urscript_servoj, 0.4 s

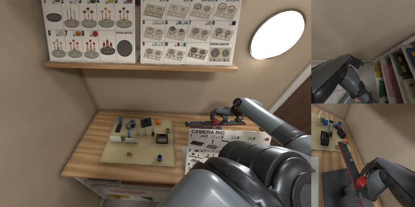R joints -49 53 38 95 92 -50 -40, 238 -679 1057, 0 -1 -100, 100 -4 0, 38, tips 17 20 124, 26 74 124, 6 74 124, -13 40 67. L joints -28 6 10 74 61 -35 19, 245 303 726, 26 -76 -60, -49 -64 59, 96, tips 17 13 122, 29 -106 123, 6 -107 125, -18 -107 121. Torso joints 894. Base. Head -40 42. Camera 114 -54 1655, 57 -48 -67, -64 -77 0
servoj([-0.8637, 0.9174, 0.6704, 1.6663, 1.5973, -0.8682, -0.6927]) # right
rq_move(155) # right
set_thumb([0.017, 0.020, 0.124]) # right
set_index([0.026, 0.074, 0.124]) # right
set_middle([0.006, 0.074, 0.124]) # right
set_ring([-0.013, 0.040, 0.067]) # right
servoj([-0.4829, 0.1088, 0.1659, 1.2914, 1.0641, -0.6049, 0.3377]) # left
rq_move(0) # left
set_thumb([0.017, 0.013, 0.122]) # left
set_index([0.029, -0.106, 0.123]) # left
set_middle([0.006, -0.107, 0.125]) # left
set_ring([-0.018, -0.107, 0.121]) # left
set_torso([0.894])
set_base([0.000, 0.000, 0.0000])
set_head([-0.6968, 0.7317])

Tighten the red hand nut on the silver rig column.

servoj([-0.5272, 1.0925, 0.5788, 1.2070, 1.8565, -1.4834, -1.6185]) # right
servoj([-0.4801, 0.1096, 0.1662, 1.2874, 1.0643, -0.6040, 0.3376]) # left
set_base([0.000, 0.000, 0.0001])
